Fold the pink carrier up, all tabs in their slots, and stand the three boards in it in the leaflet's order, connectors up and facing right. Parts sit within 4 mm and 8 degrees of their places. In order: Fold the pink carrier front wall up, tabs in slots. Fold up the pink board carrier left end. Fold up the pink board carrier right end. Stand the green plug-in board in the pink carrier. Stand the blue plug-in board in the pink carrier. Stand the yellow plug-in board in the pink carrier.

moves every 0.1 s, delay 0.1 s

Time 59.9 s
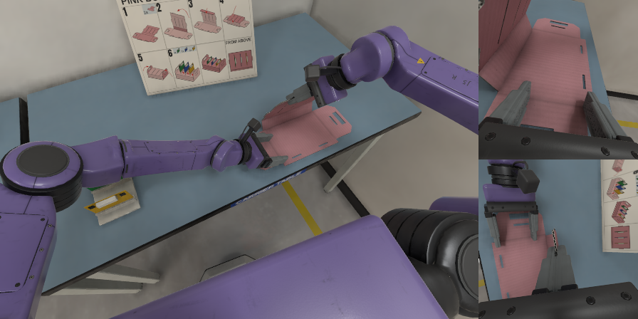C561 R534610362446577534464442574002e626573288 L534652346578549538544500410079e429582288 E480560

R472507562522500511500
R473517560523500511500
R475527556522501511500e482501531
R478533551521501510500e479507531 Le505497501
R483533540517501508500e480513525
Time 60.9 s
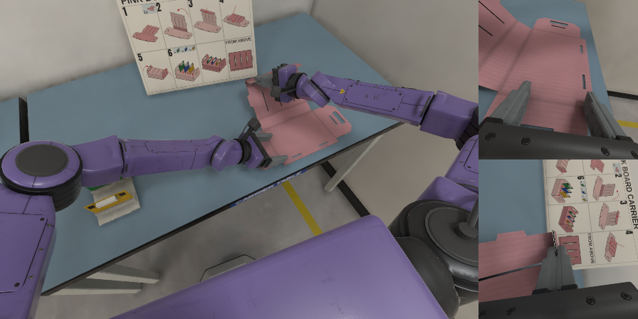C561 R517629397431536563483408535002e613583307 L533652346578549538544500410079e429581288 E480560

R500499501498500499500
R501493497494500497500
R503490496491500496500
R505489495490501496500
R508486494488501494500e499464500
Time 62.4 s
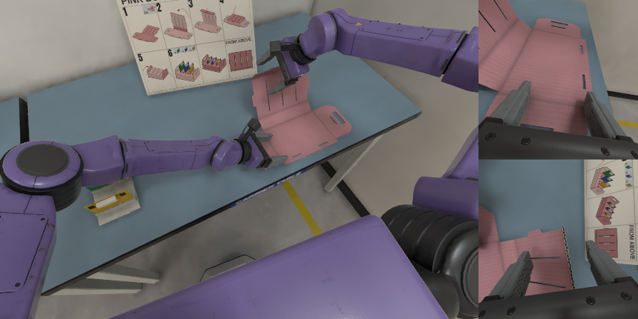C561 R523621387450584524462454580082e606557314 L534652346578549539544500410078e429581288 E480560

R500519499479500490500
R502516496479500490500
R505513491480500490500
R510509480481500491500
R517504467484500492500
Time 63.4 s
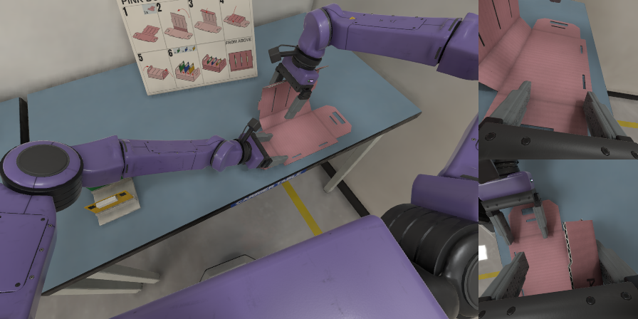C561 R535625363469594487457498590094e608554311 L534652346579548538544500410079e429582288 E480560

R525510452
R525522453499499501500
R522532459502498503500
R515536468508498506500
R508538477513498508500
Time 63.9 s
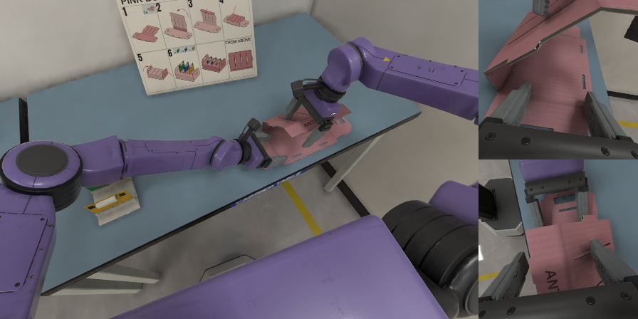C561 R545634344466594493457491590093e625573291 L533652346578549538544500410079e429581288 E480560

R504531486513499507500
R501518494509500504500
hold
hold
hold
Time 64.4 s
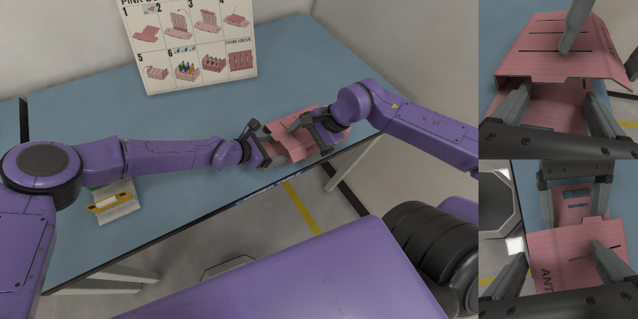C561 R546642340460592505458477588093e628586280 L534652346578549538544500410079e429581288 E480560

hold
L496502501
L493497501499500502491
L486495505
L479495512500501501485e472532487
L477497522e475547483
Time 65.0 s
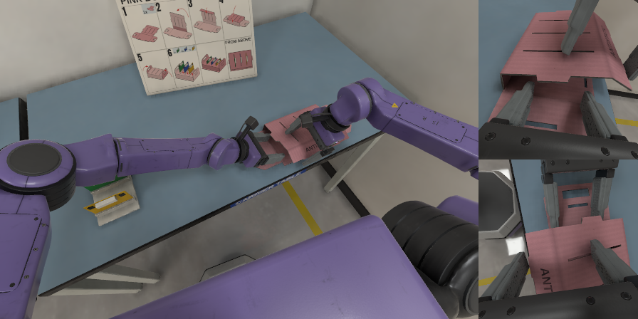C561 R545642340460591505458477588093e628586279 L530650347578550538544500410054e424584286 E480560

L478499529500500500485e487546484
L481501533e500535489
L485502533
L498503526
L510504518
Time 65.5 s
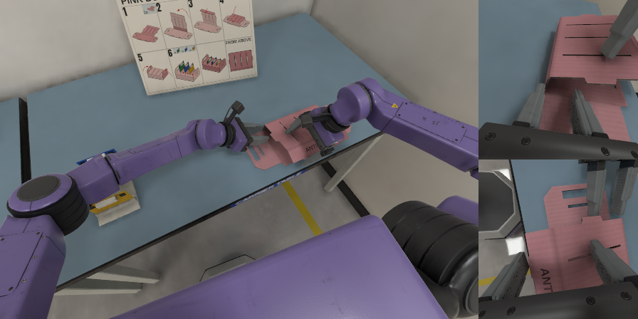C561 R546642340460591505458477588093e628586279 L522651361578550538544500410039e424599282 E480560

L513508509
R500502501500500500486 L508511503500500500489
R498506504503500502500 L503509499
R497511508507500504477 L503509496
R496515510509500505500 L503509496500500501500
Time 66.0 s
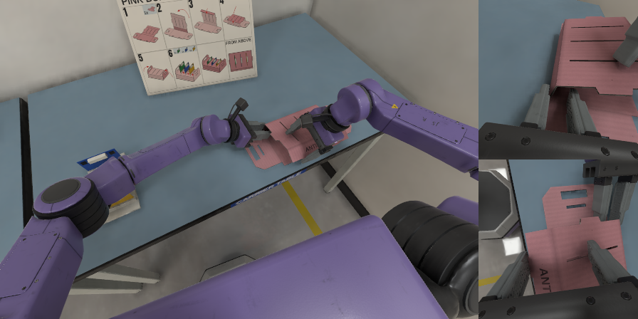C561 R545642342457590511458470586081e629588278 L526652364578549538544500410028e429602283 E480560

R496517509508500505486
R497517508505500504500 L502509497
R498518505502500502500 L503509497
R498519504499500501500
R498519503497501500500
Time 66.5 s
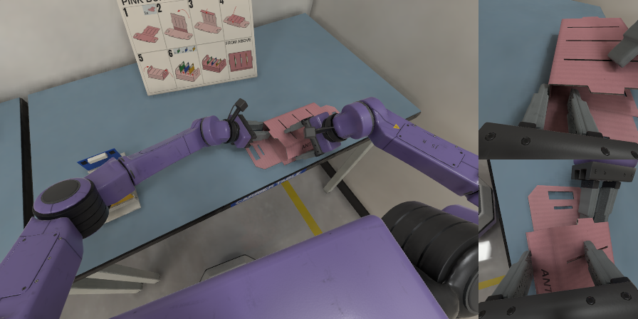C561 R544644345450583526461452579074e628594271 L525652364578549539545500411031e429602283 E480560

R499517503
R499514502493501498490 L503509496499502502507
hold
L504509495500502502500
hold
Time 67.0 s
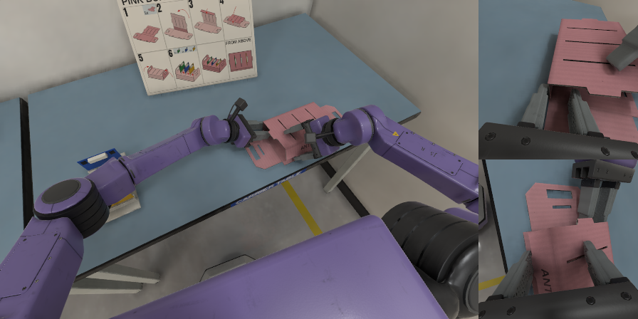C561 R544646346448580530462447576074e628596268 L525652364578549539545500411032e429602283 E480560

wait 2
R501512501491504491500
R503511501492507485514
R505510501493509480505
R505504501495508480500
R508504498495509480500
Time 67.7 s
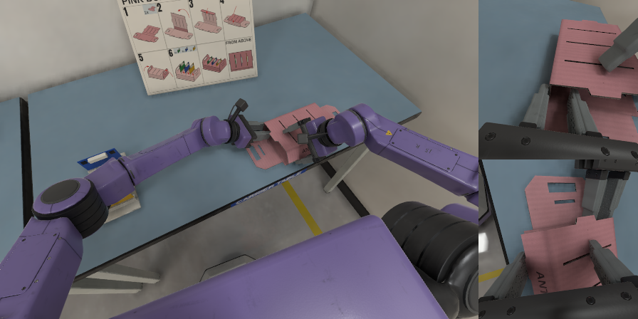C561 R544646346463587533460453579085e629589276 L526652363579548539544500410030e429602282 E480560

R510505498494509481510 L502509498
R511504496490507484500
R509500495486504488500
R505497494485501491500
R504498495485501493500
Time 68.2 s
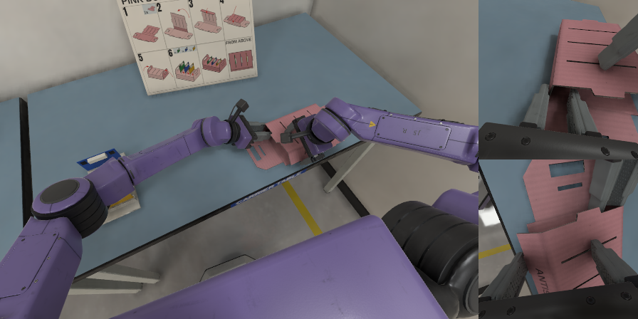C561 R547646344487595527459470586094e626575291 L526652363579549538544500410029e429602282 E480560

R503502497489500495500
R502505498 L501509499
hold
hold
R500507499494498505500
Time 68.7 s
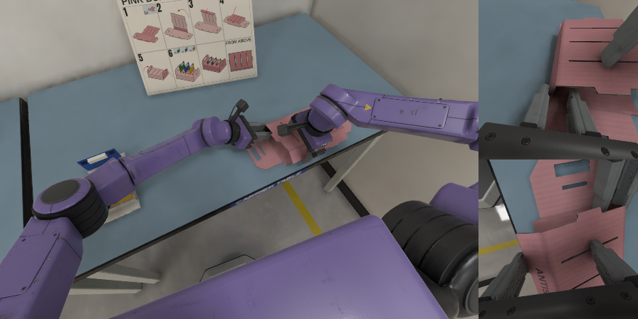C561 R547644344491597520458478588094e624571294 L526652363579548539544500410029e429602283 E480560

R498506500493496511497
R497505500493495516500
R496504500493494518494
R495503500494494519500
R494504499495494518491
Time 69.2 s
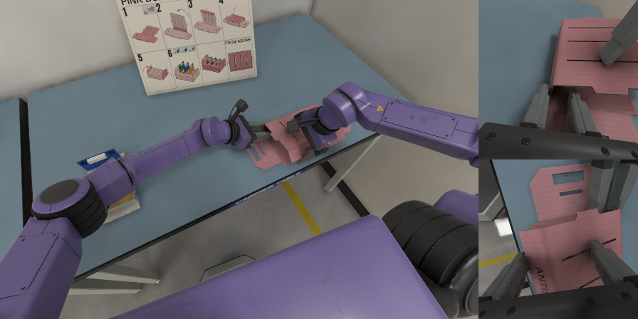C561 R546644344470594516458472586092e628584282 L526652363578549538544500410030e428602282 E480560

R494505502501495515500
R493509503506496511487e500523479
R493510505510498509500
R493512504509498507490
R494510504
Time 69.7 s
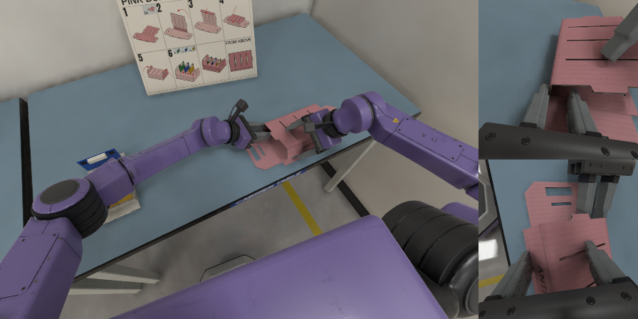C561 R544644347451583526462452579073e628596270 L526652363579549538544500410030e428602282 E480560

R495510501497498500494
R496508500492499497500
R497508499489499496500
hold
hold
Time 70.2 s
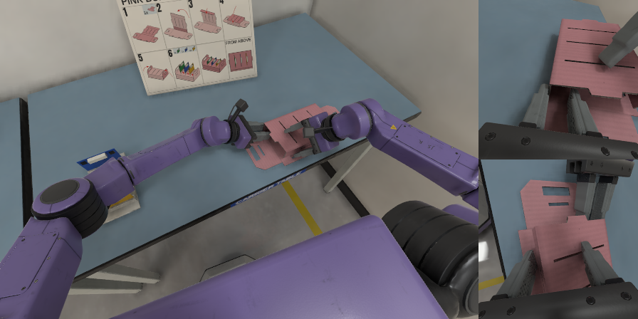C561 R544647347451584524462454580066e628594274 L526652363579549538544500410030e429602282 E480560

hold
hold
R500501502500500500500 L500501502500500500500
hold
hold
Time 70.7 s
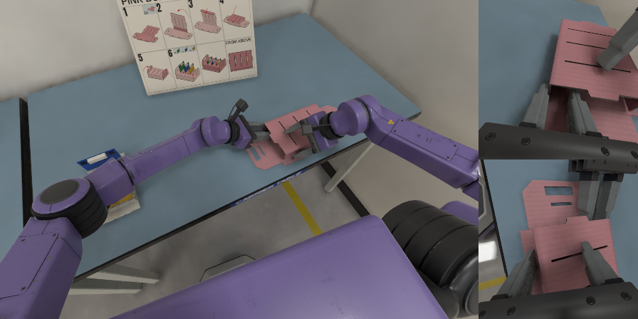C561 R544647347451584523461456581067e628593274 L526652362579548538544499410030e428602282 E480560

hold
R500501500
R500501500500500500505
R498501498
R496501496499500500509
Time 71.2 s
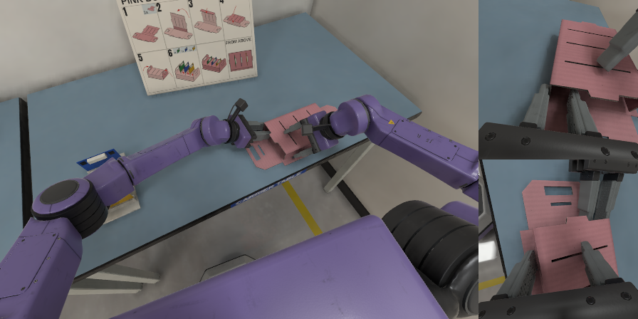C561 R544647347452585523461456581072e628593274 L526652363579548538544500410029e429602282 E480560

R496500495
R498501496498500499500
R499504498
R499506500498500499500
R499506500
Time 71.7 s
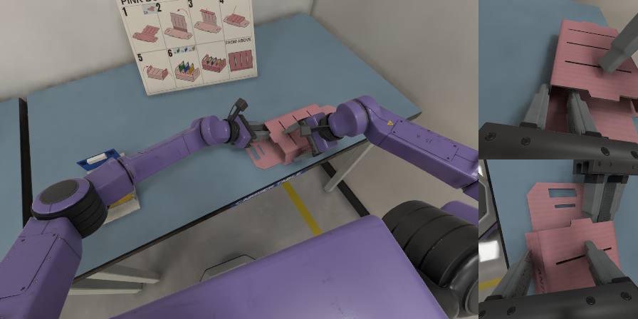C561 R543647345453586521461458582076e628592275 L526652363579549538544500410029e429602282 E480560

R499506500499499500497
L501502499
hold
hold
hold
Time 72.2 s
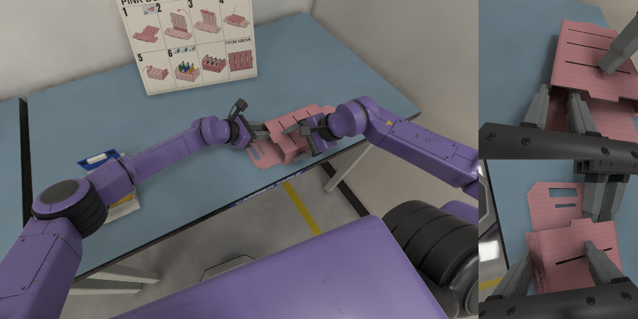C561 R543647345452585521461458582075e628592275 L526652363579548538544500410029e429602282 E480560

hold
R498505503501500501492
R497505505503500502500
R497507505503500502500
R497507505
hold
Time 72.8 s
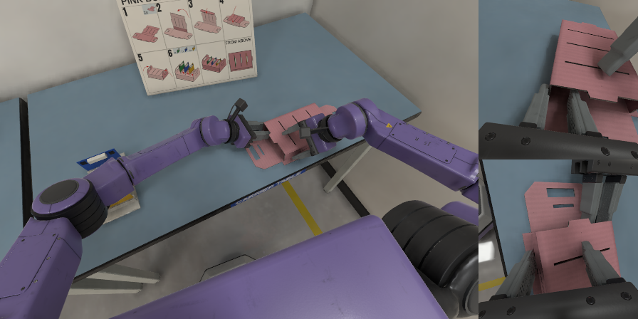C561 R542648346451584524462454580068e628594274 L525652363578548539544500410030e428602282 E480560

R498505503
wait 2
R500505500495500499511
R501505497492500497512
R502501496490500496500
R502495496491500496500
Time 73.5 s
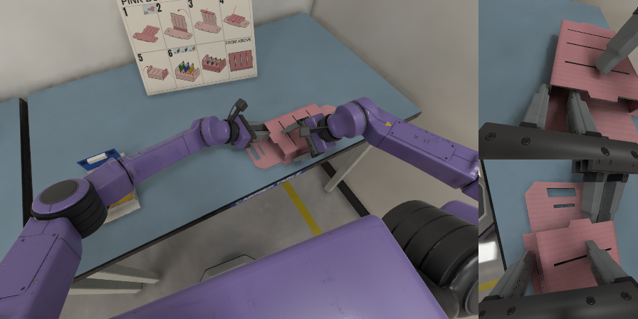C561 R543648346453586520461459582081e628591277 L526652363579548539544500410029e428602282 E480560

R501489496488500495500
R501485498487500494500
R500487500490500495500
R500493501495500497503
hold
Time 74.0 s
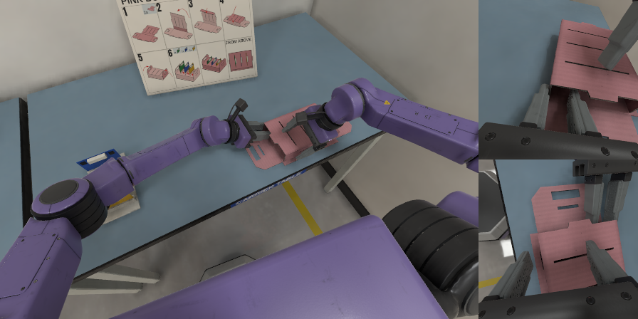C561 R543643344459591506459476588080e627581285 L526652362579548538544500410029e429602282 E480560

hold
hold
hold
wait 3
R500500499
R500500498
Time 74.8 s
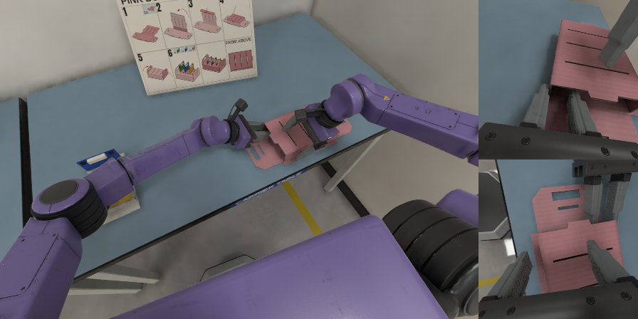C561 R543643344460591506459476588083e627581285 L526652362579548538544500410029e428602282 E480560

hold
hold
hold
R501498502496499499493 L500496503500500500503
R502496504492499497487 L499492506500500500484
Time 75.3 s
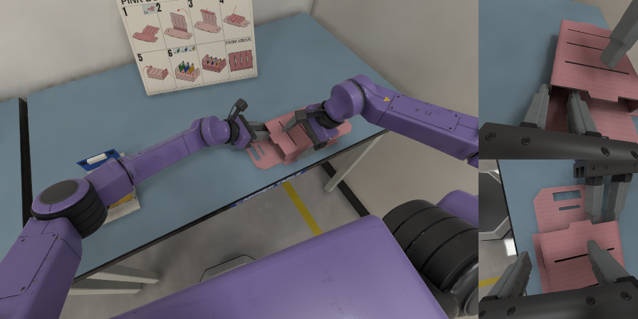C561 R543643344460591504458477588076e627581286 L526652363579548538544500410032e428602282 E480560

R503493507489499495500 L497492510
R503493506489500494500 L495496512
R502495504493500496500
L498499504
R500499500499500500500
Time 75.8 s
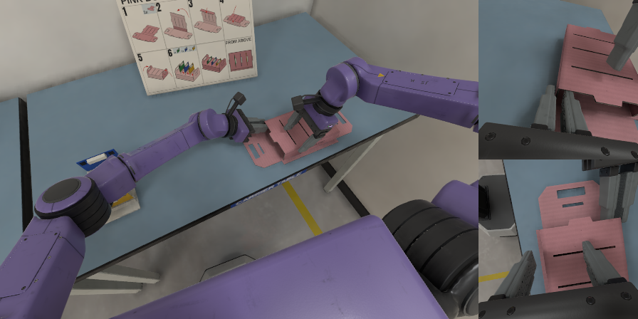C561 R544640346466594492457492590070e623567295 L525650366579548538544500410013e430602282 E480560

L500499500500500501486
R500500500 L500500500
hold
hold
R500499500
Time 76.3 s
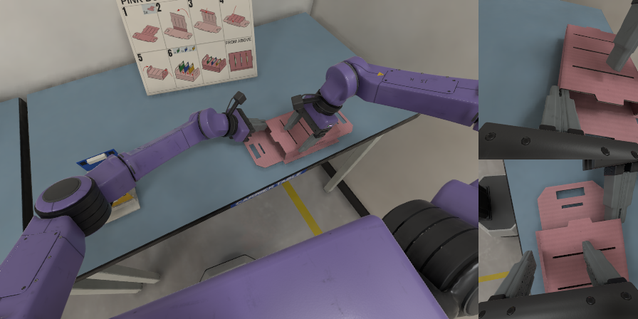C561 R544640346466594492457492590070e622566295 L525650366579549538544500410002e430601282 E480560

R502493502499501503500
R505486504497502506497 L497500500
R510484508496502509500 L486500501500503500500
R515486511495502509500 L473499502500507500500
R518491513495502509500 L458499504500510500500
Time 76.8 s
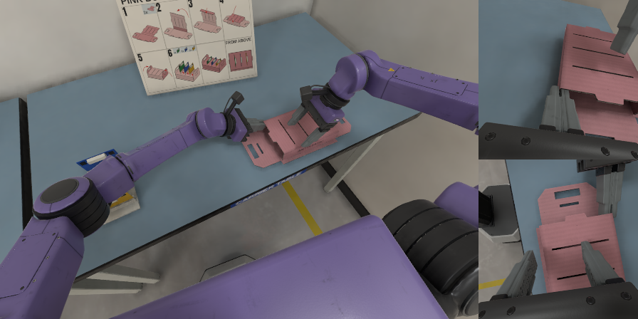C561 R547635349457590489460492591067e624572292 L520650367580549535540500409001e428602281 E480560

R518493515495502510500 L451499504499512500500
R518496515495503510500 L452500504499512500500
R519497515495503510497 L460499502500510500500
R520500514495503509500 L475499502500506500500
R520501514495502509500 L488499501500503500521
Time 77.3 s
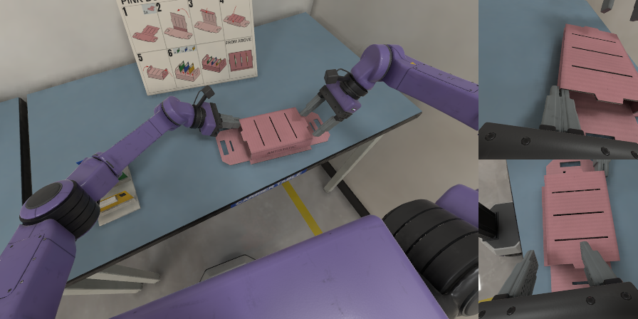C561 R556633355443581484465493593064e625574290 L501649368584549522526500403001e424602280 E480560

R520502514495502509500 L497500500
R520503515495503510500 L499500499500500500523
R519505515495503510500 L493498497
R518507514495503510500 L486494494500500500516
R517509514495503509500 L479489487
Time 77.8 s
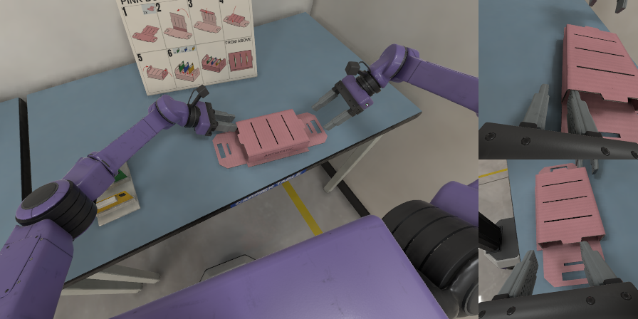C561 R565635362431569480469496595064e622568296 L498648367584549522525500403045e421602280 E480560

R517510514496503509500 L475486480500500500511
R515513512496503510500 L475487474
R513515511496503510500 L476490470500501500507
R510517509496502509500 L476495466
R507517507496502508500e485514519 L476499464
